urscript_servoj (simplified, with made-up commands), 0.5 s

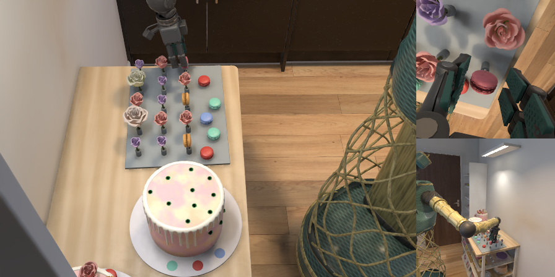R joints 137 109 31 106 -101 -89 -143, 434 -700 99, -13 11 -99, -53 -85 -2, 50. Torso joints 801. Camera 1009 277 1169, -34 -49 -80, -82 58 0
servoj([2.3949, 1.9040, 0.5483, 1.8544, -1.7667, -1.5510, -2.4890])
rq_move(141)
set_torso([0.801])

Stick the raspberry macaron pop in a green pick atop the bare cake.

servoj([2.4048, 1.9161, 0.4844, 1.8423, -1.7863, -1.4913, -2.4953])
